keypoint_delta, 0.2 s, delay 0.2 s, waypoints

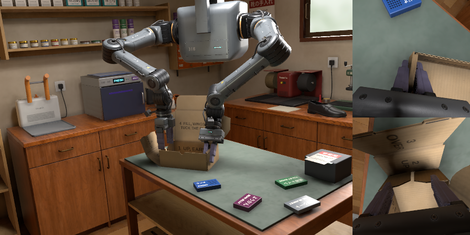R -76 438 1419, -1 100 -1, 40 1 92, 78. L 98 478 1294, -22 86 -46, -92 -1 40, 15. Base. Camera 1359, -2 22 97, 100 7 0

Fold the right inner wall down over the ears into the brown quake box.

R500507502500500503498501494 L499527501504501498496501502 B500500500
